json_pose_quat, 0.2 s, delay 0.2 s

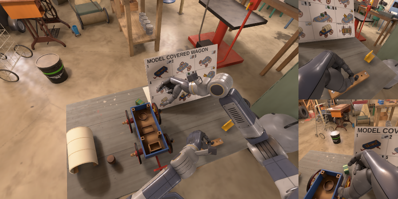R 577 -4 220, -11 67 -74, 99 15 -1, 41, tips 15 8 124, 15 85 125, 6 44 74, -10 40 66, -22 39 60. L 395 -196 66, -6 -76 -65, -100 8 0, 0, tips 15 -36 124, 17 -56 125, 6 -45 63, -10 -42 57, -22 -41 51. Base. Camera 204 122 731, 57 -10 -81, -16 -99 2
{"right": {"position": [0.577, -0.004, 0.220], "rotation": [0.277, -0.609, -0.705, -0.233], "gripper": 0.041, "thumb": [0.015, 0.008, 0.124], "index": [0.015, 0.085, 0.125], "middle": [0.006, 0.044, 0.074], "ring": [-0.010, 0.040, 0.066], "little": [-0.022, 0.039, 0.060]}, "left": {"position": [0.395, -0.196, 0.066], "rotation": [0.309, 0.616, -0.667, 0.284], "gripper": 0.000, "thumb": [0.015, -0.036, 0.124], "index": [0.017, -0.056, 0.125], "middle": [0.006, -0.045, 0.063], "ring": [-0.010, -0.042, 0.057], "little": [-0.022, -0.041, 0.051]}, "base": [0.000, 0.000, 0.000]}

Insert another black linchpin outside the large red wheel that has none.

{"right": {"position": [0.576, -0.004, 0.220], "index": [0.015, 0.085, 0.126], "little": [-0.021, 0.039, 0.059]}, "left": {"position": [0.408, -0.146, 0.130], "rotation": [0.299, 0.641, -0.643, 0.295], "thumb": [0.019, -0.059, 0.115], "index": [0.020, -0.033, 0.114], "ring": [-0.010, -0.043, 0.056], "little": [-0.021, -0.041, 0.051]}}
